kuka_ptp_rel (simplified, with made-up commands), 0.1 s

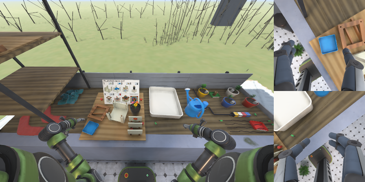R joints 48 -13 138 50 -106 91, 370 -390 256, 37 -18 -91, -55 -83 -6, 50, tips 0 -34 145, 12 33 146, -12 33 146. L joints 49 -4 123 40 -92 99, 414 488 215, 26 27 -93, 81 -59 5, 126, tips 0 74 145, 12 -73 147, -12 -73 147. Torso joints 840. Base. Head 0 46. Camera 112 1 928, 70 0 -72, 0 -100 0

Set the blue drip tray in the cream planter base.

R: GRIP(50.1)
L: PTP_REL {A1 -3.03, A2 0.24, A3 -3.83, A4 -2.93, A5 5.45, A6 3.67}
